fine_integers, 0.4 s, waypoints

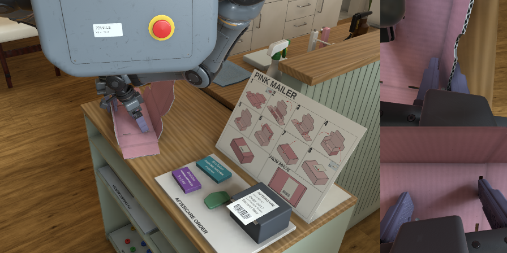R 450 -2 18, 9 -30 -95, -96 -29 0, 94. L 541 100 31, -9 -2 -100, -12 99 -1, 17. Base. Camera -750 -5 801, 82 -13 -56, -15 -99 1
44959,-224,1836,23511,-17429,3796,9387,54148,10050,3123,1890,-30467,298,1654,0,0,0

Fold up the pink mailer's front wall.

44656,-284,1336,23589,-17354,3787,9400,54048,10090,3071,1879,-30461,286,14,2,-5,0
